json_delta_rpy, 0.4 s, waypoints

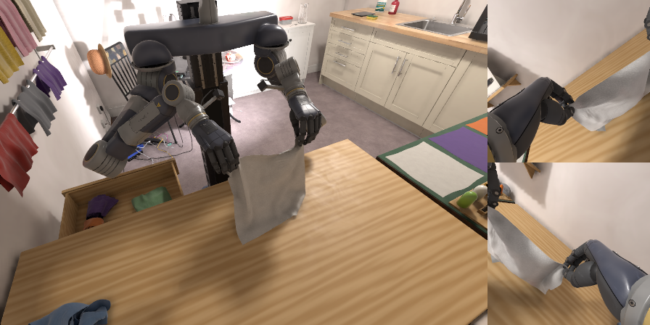R 437 -94 1023, 32 17 -93, 90 26 35, 0, tips 16 43 122, 21 56 125, 4 54 124, -13 52 122, -28 53 109. L 421 143 1018, 34 -10 -93, -94 6 -35, 0, tips 14 -43 123, 21 -55 125, 4 -54 124, -13 -50 122, -28 -52 110. Base. Camera 879 -232 1449, -69 27 -67, 39 92 -3

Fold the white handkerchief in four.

{"right": {"position": {"x": 8.7, "y": 0.5, "z": 42.2}, "rotation": {"roll": 1.8, "pitch": -4.3, "yaw": 0.9}, "thumb": {"thumb_x": 0.3, "thumb_y": 5.4, "thumb_z": -1.9}, "index": {"index_x": -0.9, "index_y": -4.7, "index_z": -1.3}, "middle": {"middle_x": 0.1, "middle_y": -0.4, "middle_z": -0.5}, "ring": {"ring_x": 0.0, "ring_y": 0.4, "ring_z": 0.0}, "little": {"little_x": 0.1, "little_y": 0.0, "little_z": 0.0}}, "left": {"position": {"x": 14.7, "y": 1.2, "z": 43.2}, "rotation": {"roll": -0.9, "pitch": -5.0, "yaw": -0.7}, "thumb": {"thumb_x": 2.2, "thumb_y": -5.8, "thumb_z": -2.1}, "index": {"index_x": -1.1, "index_y": 5.3, "index_z": -2.3}, "middle": {"middle_x": 0.1, "middle_y": 0.8, "middle_z": -0.2}, "little": {"little_x": 0.1, "little_y": 0.0, "little_z": 0.0}}, "base": {"forward": -0.1, "left": 0.0, "turn_left": 0.0}}
